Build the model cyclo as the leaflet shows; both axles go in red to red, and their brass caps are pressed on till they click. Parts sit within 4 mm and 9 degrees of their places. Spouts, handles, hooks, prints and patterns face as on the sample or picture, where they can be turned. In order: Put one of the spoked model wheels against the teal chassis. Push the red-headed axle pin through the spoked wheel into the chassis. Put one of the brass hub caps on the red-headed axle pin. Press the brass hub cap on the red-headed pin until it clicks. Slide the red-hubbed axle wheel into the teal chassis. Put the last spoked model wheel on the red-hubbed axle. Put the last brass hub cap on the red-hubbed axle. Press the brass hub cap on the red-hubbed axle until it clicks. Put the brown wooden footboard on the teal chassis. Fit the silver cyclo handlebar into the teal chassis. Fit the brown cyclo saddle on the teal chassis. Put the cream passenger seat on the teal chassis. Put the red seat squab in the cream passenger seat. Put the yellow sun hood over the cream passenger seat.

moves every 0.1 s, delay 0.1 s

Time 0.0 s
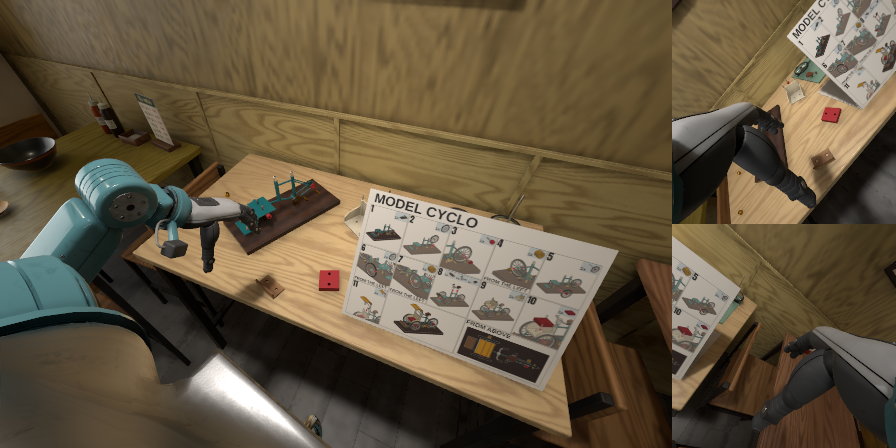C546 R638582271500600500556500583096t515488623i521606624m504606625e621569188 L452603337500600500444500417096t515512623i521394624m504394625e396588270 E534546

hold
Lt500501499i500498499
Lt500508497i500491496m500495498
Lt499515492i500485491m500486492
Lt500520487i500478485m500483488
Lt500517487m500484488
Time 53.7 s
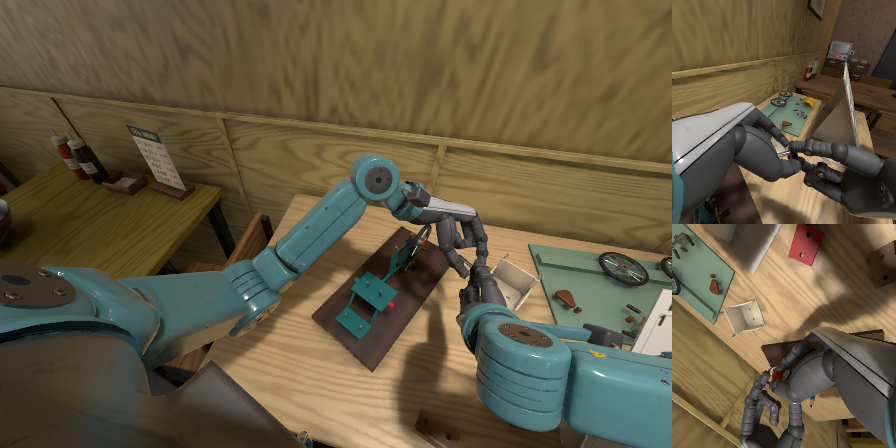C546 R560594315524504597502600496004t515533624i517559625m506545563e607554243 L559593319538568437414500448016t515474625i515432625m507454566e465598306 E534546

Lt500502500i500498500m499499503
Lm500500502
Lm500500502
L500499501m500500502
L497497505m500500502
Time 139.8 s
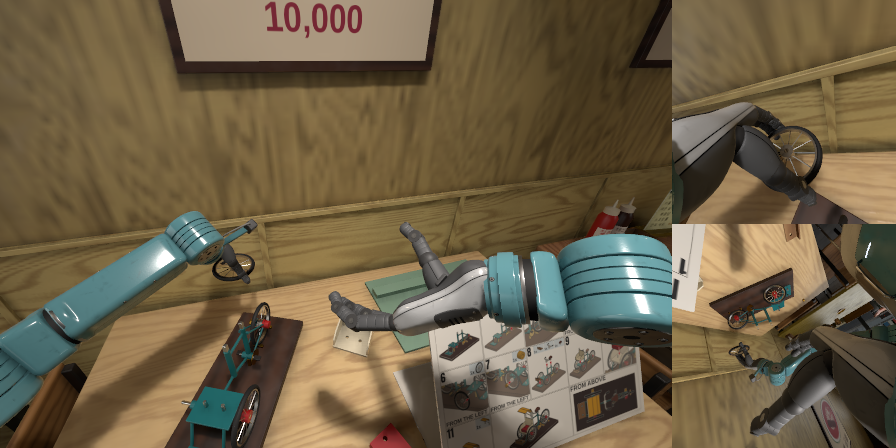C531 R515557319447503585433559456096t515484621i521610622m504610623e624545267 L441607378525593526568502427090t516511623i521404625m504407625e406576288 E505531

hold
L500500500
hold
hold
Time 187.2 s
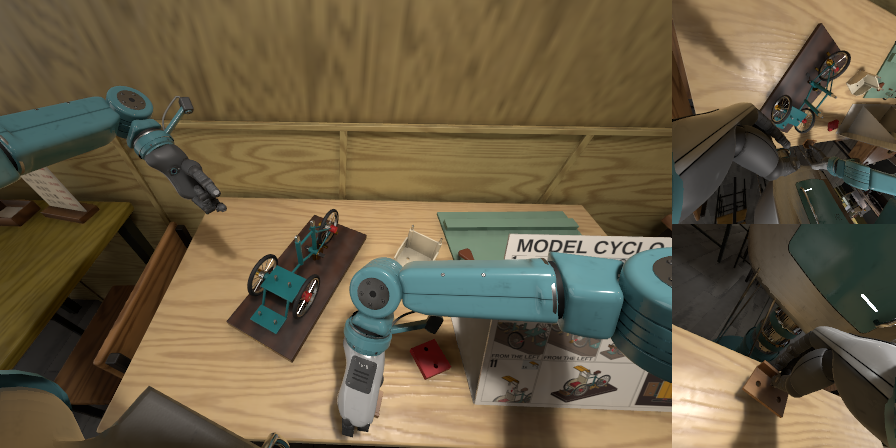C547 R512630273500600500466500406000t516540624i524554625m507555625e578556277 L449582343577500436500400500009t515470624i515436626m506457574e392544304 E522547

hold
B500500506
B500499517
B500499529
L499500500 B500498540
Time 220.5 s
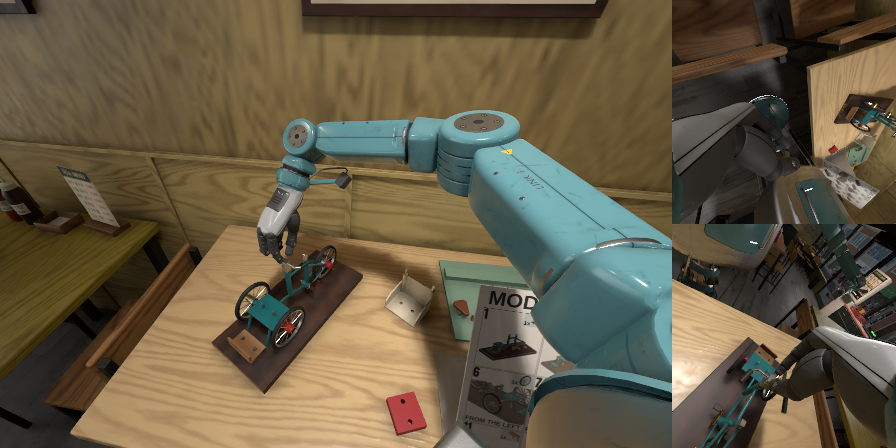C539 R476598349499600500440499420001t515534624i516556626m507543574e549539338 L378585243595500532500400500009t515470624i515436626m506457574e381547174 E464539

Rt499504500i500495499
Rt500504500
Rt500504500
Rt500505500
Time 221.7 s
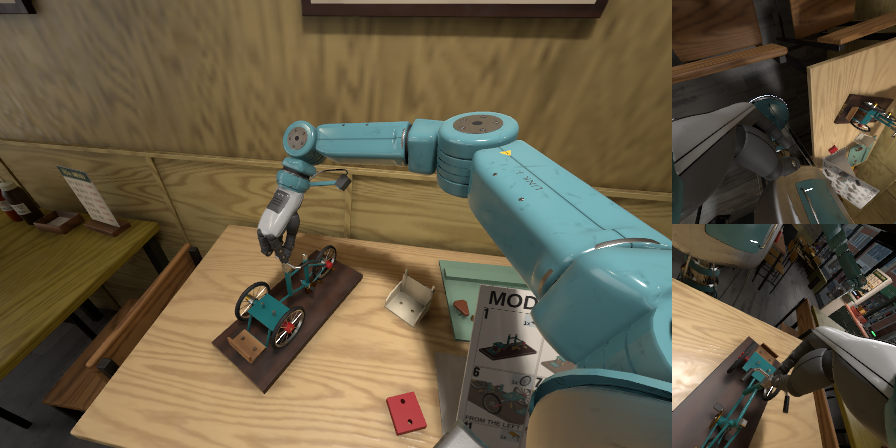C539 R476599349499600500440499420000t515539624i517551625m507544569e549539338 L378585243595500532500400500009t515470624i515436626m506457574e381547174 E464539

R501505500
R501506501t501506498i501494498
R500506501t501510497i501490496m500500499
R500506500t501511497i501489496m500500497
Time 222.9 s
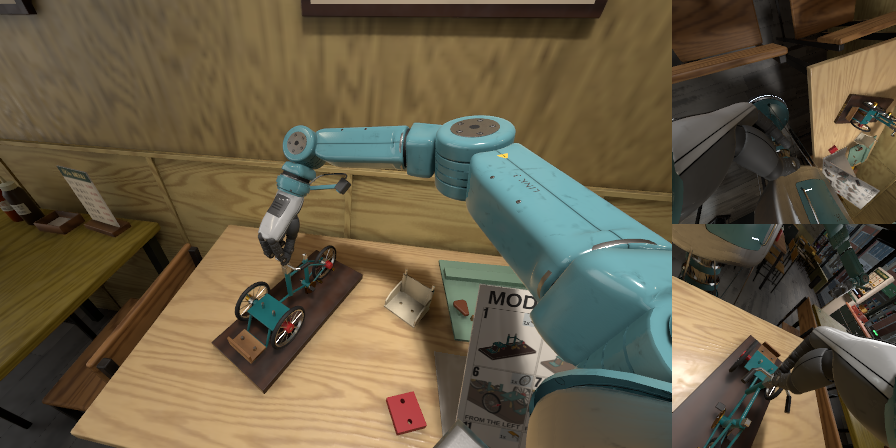C538 R476601349500600500440500420000t514541624i517551625m507544564e548541338 L378585243595500532500400500009t515470624i515436626m506457574e381547175 E464539

R499479500t502511496i502487495m500500499
R500478500t502506497i501493497m500500501e500488500
R500484500t501496499i499507500m500500506e501488499
R500491500t501489500i498516501m500499509e502494499
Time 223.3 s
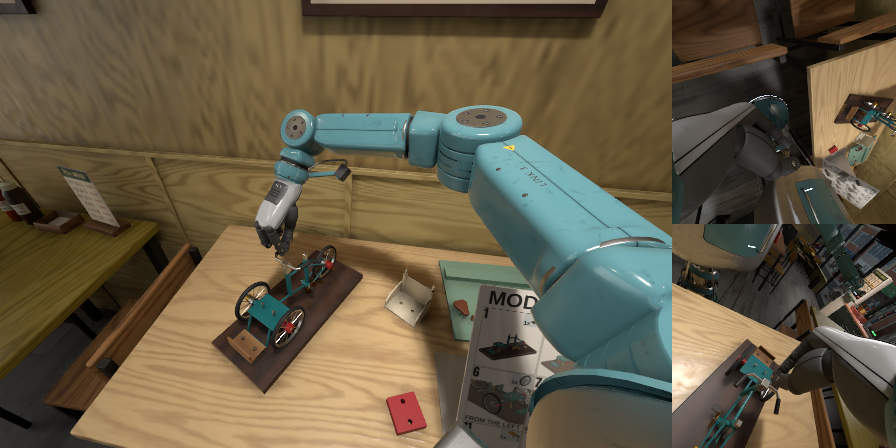C538 R476593349500600500440500420000t514541624i517551625m507544565e549537338 L378585243595500532500400500009t515470624i515436626m506457574e381547175 E464539

Ri498513500
Rt500491501m500499504
Rt500496500m499500502
hold
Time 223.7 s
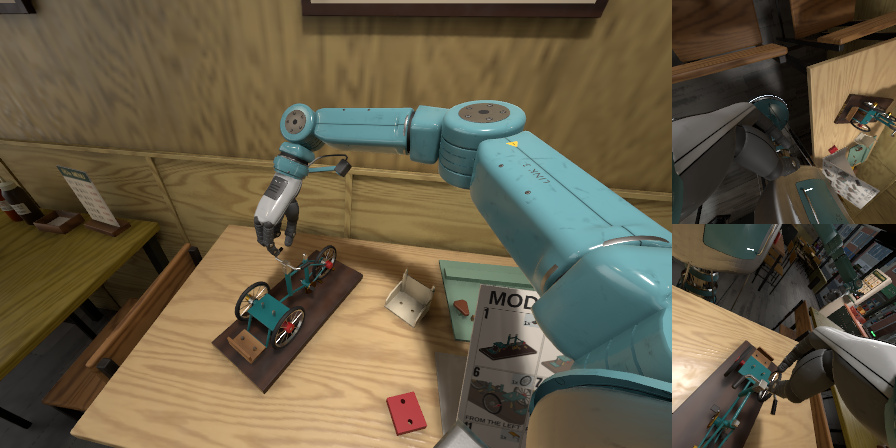C539 R476592349500600500440500420008t515530624i515564625m507543573e549536338 L378585243595500532500400500009t515470624i515436626m506457574e381547174 E464539

Rt500495501i500507502m499500505
Rt500483503i499520503m499505523
Rt500470501i505532501m499528544
Rt500465498i505530498m499552544
Rt500473496i505522496m501552528
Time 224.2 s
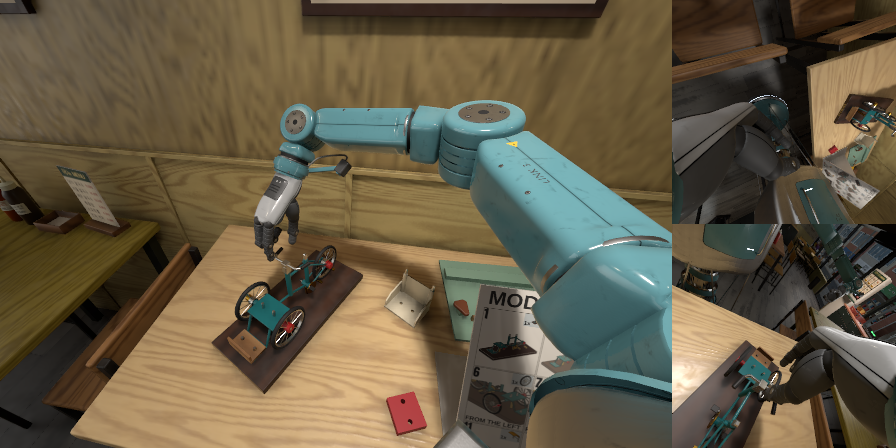C539 R476592349500600500440500420036t515515627i515583628m505548598e549536338 L378585243595500532500400500009t515470624i515436626m506457574e381547174 E464539

Ri505512497m502538508
Rm502519500
hold
hold
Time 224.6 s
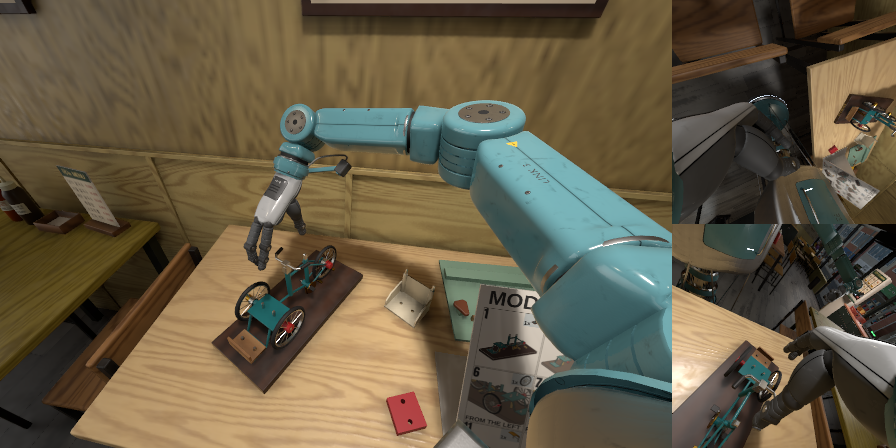C539 R476592349500600500440500420096t515489623i523605624m506603626e549536338 L378585243595500532500400500009t515470624i515436626m506457574e381547174 E464539

R508501500500497500500t500507501i501497501m500497500
R519503500500495499500t500512501i501492501m500490500
R532507500501492498500t500515501i500489501m500487500
R543509501501490498500t500513500i500488500m500488500
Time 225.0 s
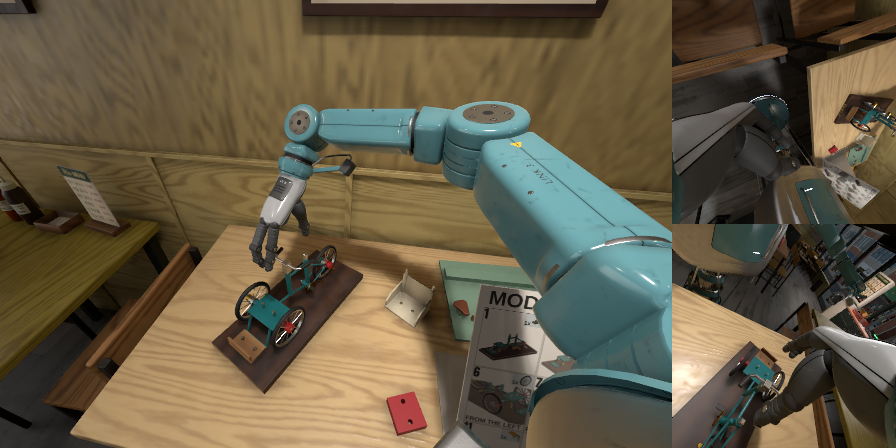C539 R480592349501600500443500418093t515494624i524602625m507602625e551536338 L378585243595500532500400500009t515470624i515436626m506457574e381547174 E464539

R548512501500489498500t500512500i500489500m500488500e530502498
R550514502500488497500t500506500i500489500m500488500e527500497
R550515502500487497500t500505500i500499500m500499500
R551516503500487497500t500508500i500499500m500499500
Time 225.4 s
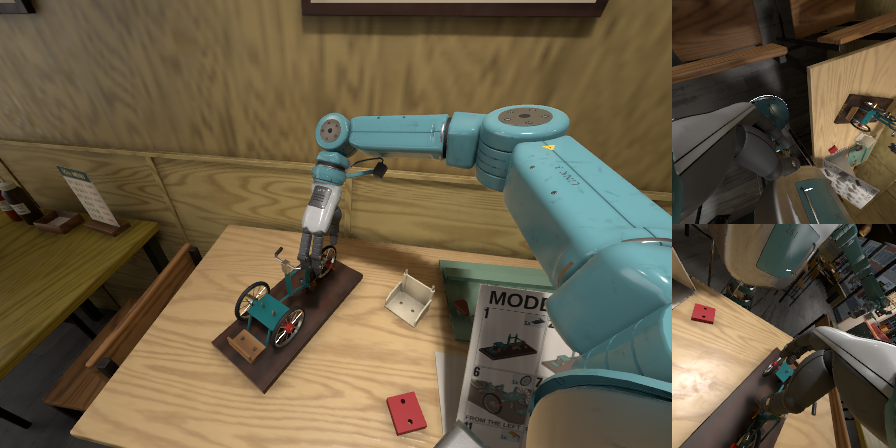C539 R499597350504600501457503410063t515509624i524587626m507586625e563537337 L378585243595500532500400500009t515470624i515436626m506457574e381547174 E464539

R551518502499488497500t500502500i500497500m500497500
R549519502499488497500t500501500i500498500m500497500
R549520501499488497500t500504500i500496500m500495500
R549520500500488497500t500499500i500497500m500499500
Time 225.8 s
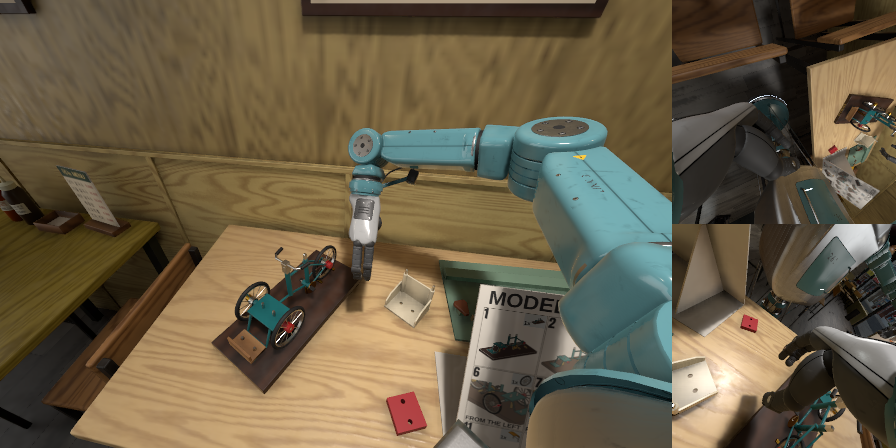C539 R521605351507600502474503403056t515513624i524584626m507583625e575540335 L378585243595500532500400500009t515470624i515436626m506457574e381547174 E464539

R549521499500489497500t500502500i500499500m500498500e522503491
R548522498499489497500t500497500i500499500m499500500e520502491
R548522498499489498500m499500500
R548522497499489498500m500501500
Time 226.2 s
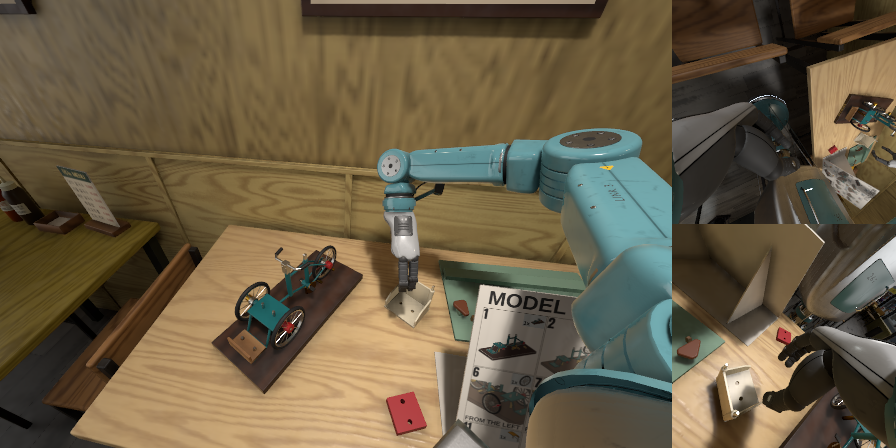C538 R542614351510599502491503400053t515514624i524583626m506581625e584542331 L378585243595500532500400500009t515470624i515436626m506457574e381547175 E464539

R548522496499489498500m501500500
R547522495499489498500
R545522494499490498500
R541520494499492498500
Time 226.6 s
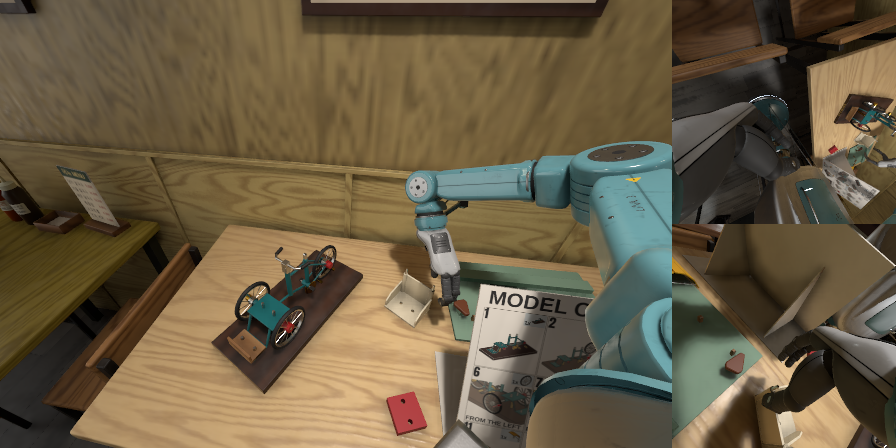C539 R562623349512599502508501400055t515512624i524582626m507582625e593545326 L378585243595500532500400500009t515470624i515436626m506457574e381547174 E464539

R531515496500494499500
R520509497500496499500
R509505498500497499500
hold
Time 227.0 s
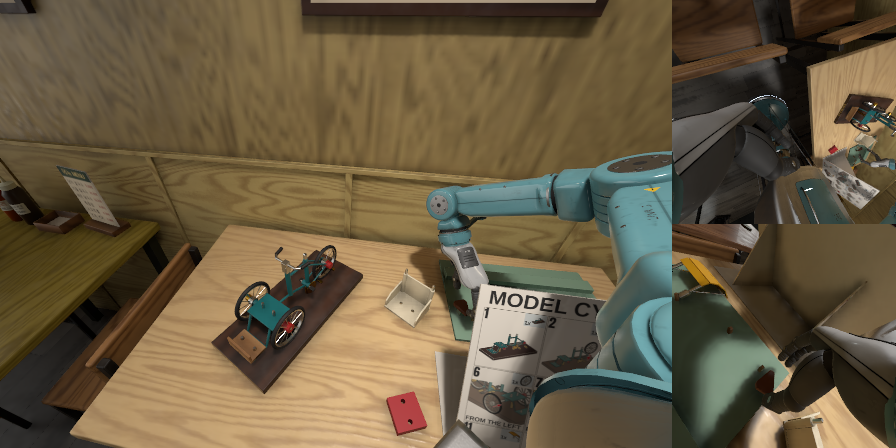C539 R576629347513599502517500401055t515512624i524582626m507582625e597546322 L378585243595500532500400500009t515470624i515436626m506457574e381547174 E464539

R500500500500500500500
hold
R500501500
R499508500500499500500
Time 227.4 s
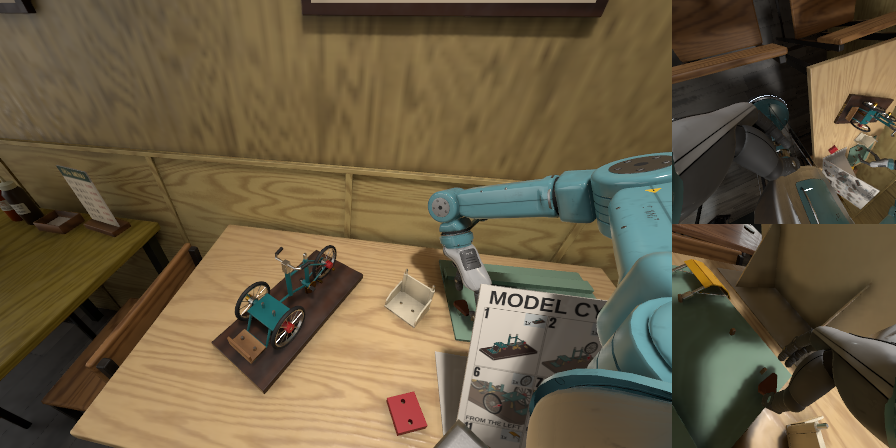C539 R577630347513599503518500402055t515512624i524582626m507582625e598546322 L378585243595500532500400500009t515470624i515436626m506457574e381547174 E464539

R498515500
R499518500500499500500
R499516500500499500500
R500509500
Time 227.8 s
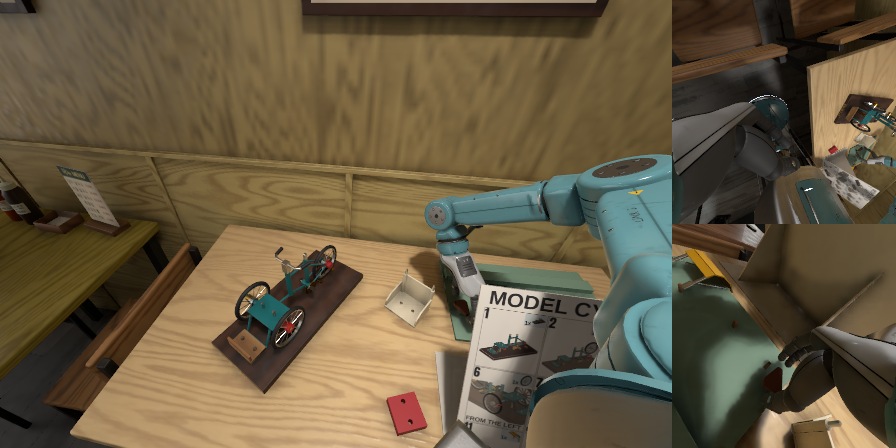C539 R576636347514599503520500402055t515512624i524582626m507582625e596548324 L378585243595500532500400500009t515470624i515436626m506457574e381547174 E464539

hold
R500500500
Rt500503500i500498500m500497500
Rt500508500i500492500m500492500
Rt500512500i500488500m500488500
Rt500511500i500488500m500489500
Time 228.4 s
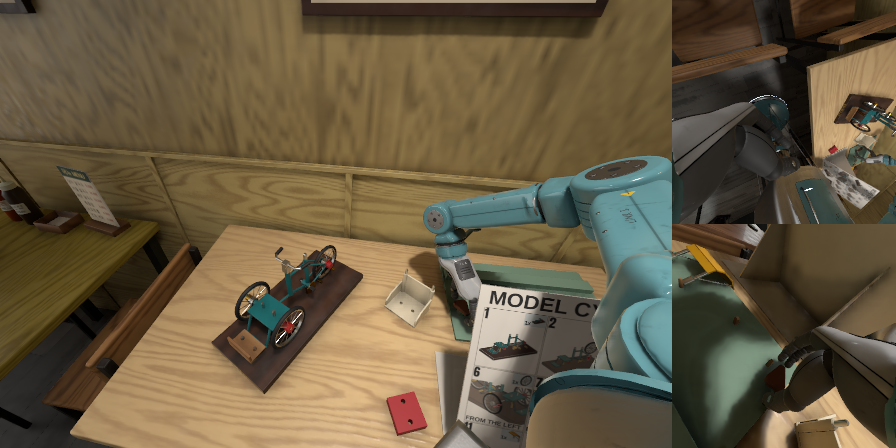C539 R576637347513599503520500402050t515515624i524580626m507579625e594549324 L378585243595500532500400500009t515470624i515436626m506457574e381547174 E464539

Rt500503499i500498499m500498499
Rt501508498i499497499m499497499
Rt501515496i499495498m499495497
Rt501516497i499493499m499493498
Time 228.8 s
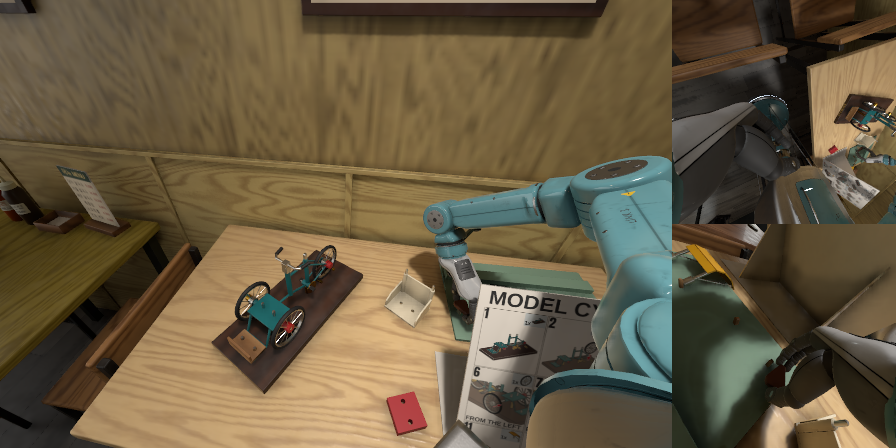C539 R576637347513599503520500402036t515521624i524572625m507572625e594549324 L378585243595500532500400500009t515470624i515436626m506457574e381547174 E464539

R500499500t501515497i499491498m500492498
R500492500
R500484500e504491498
R500482500t501515497e505491497
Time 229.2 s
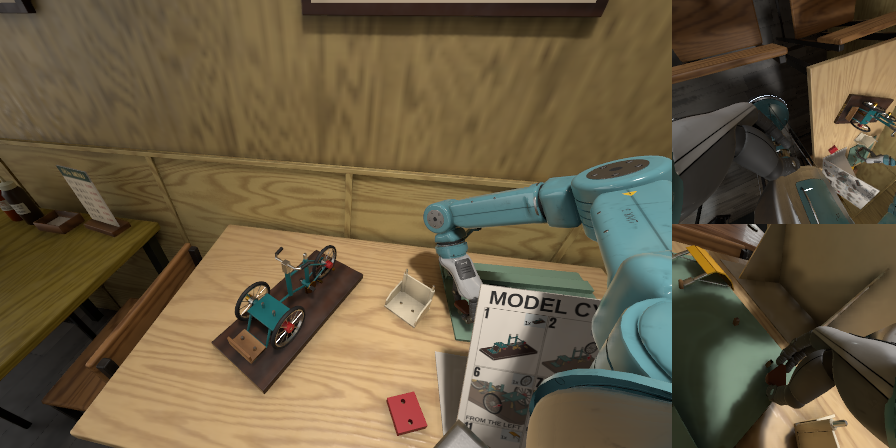C539 R576636347514599503520500402033t515524624i524572625m506570625e595548324 L378585243595500532500400500009t515470624i515436626m506457574e381547174 E464539

R500483500
R500490500
hold
hold
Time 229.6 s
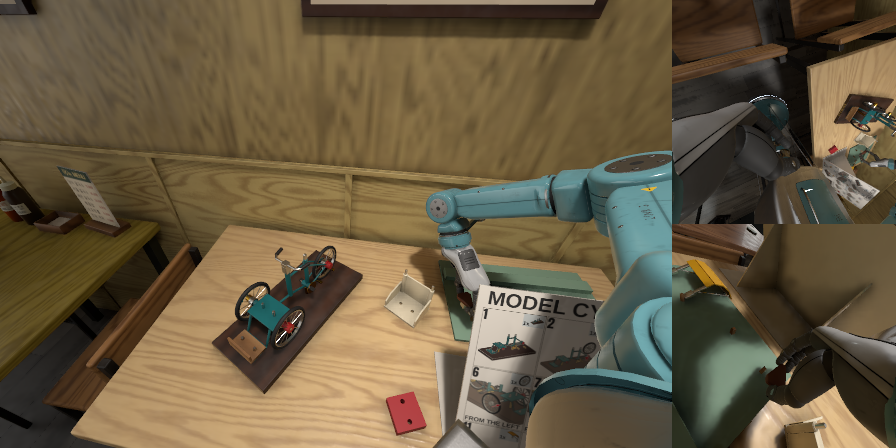C539 R576630347513599503520500402033t515523624i524572625m506570625e597546323 L378585243595500532500400500009t515470624i515436626m506457574e381547175 E464539

R500500500
R499499500
R493494500500503500500
R485487500499506501500
R474478500499510501500
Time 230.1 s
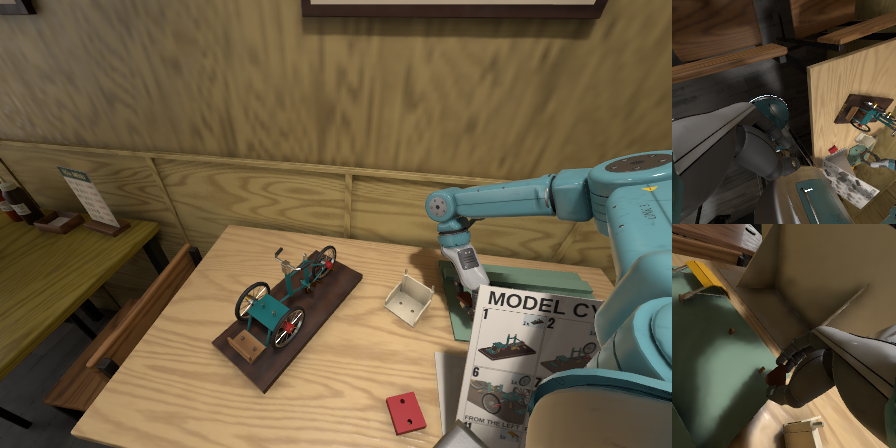C539 R575629347513599503518500402033t515523624i524572625m506570625e597546323 L378585243595500532500400500009t515470624i515436626m506457574e381547175 E464539

R464471500499513502500
R458468501499516502500
R456468502499518502500
R455470504499519502500
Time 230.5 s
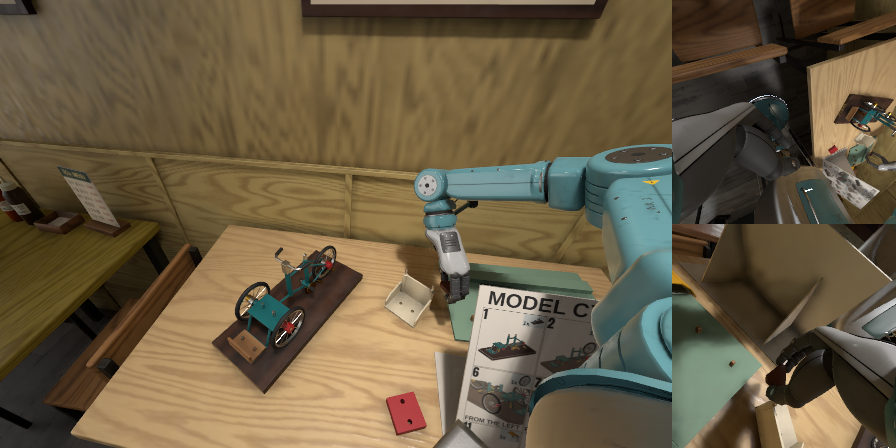C539 R561618347511599499500499400033t515523624i524572625m506570625e595544325 L378585243595500532500400500009t515470624i515436626m506457574e381547175 E464539

R453473506499519503500
R451478509499519503500e480493512
R450482511499518502500e476493513
R449486513500517501500e473495513
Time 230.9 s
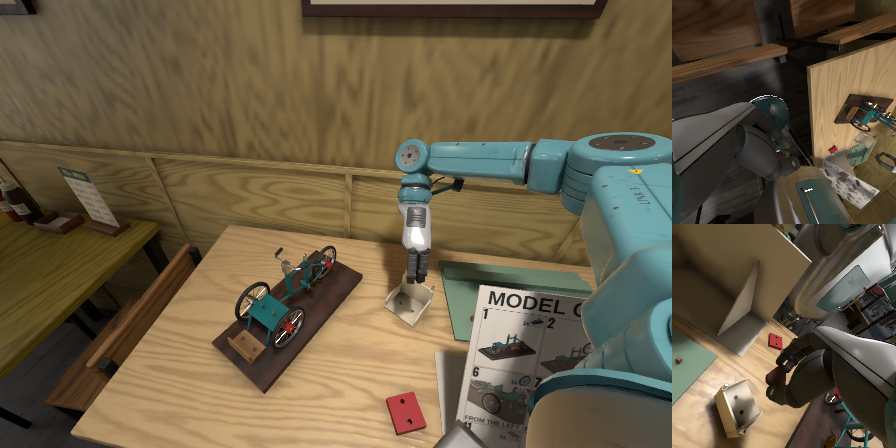C538 R541606349507600495473497404033t515524624i524572625m506570625e588541329 L378585243595500532500400500009t515470624i515436626m506457574e381547175 E464539

R448490513500515501500e469497513
R447495513500513501500e464498513
R446498514501511501500
R446499513501508500500t500515496
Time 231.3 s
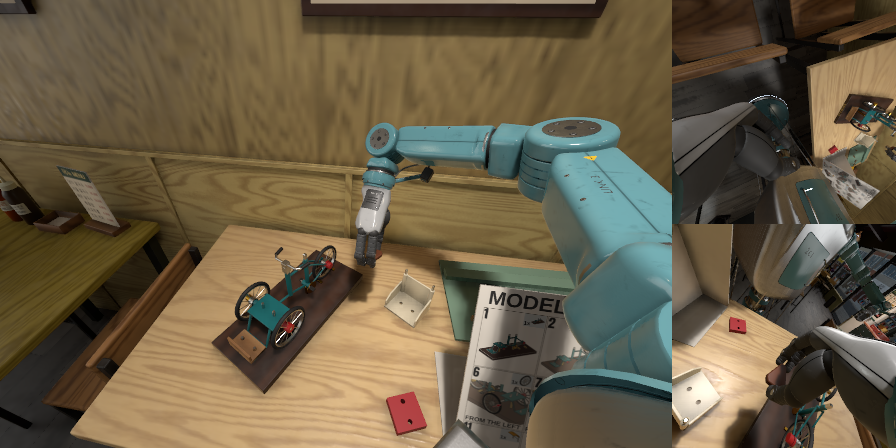C539 R519601355505600493452497412033t515524624i524572625m506570625e574540335 L378585243595500532500400500009t515470624i515436626m506457574e381547174 E464539

R447499512501506500500
R449499510502504500500
R453499508502502500500
R464499505502501500500
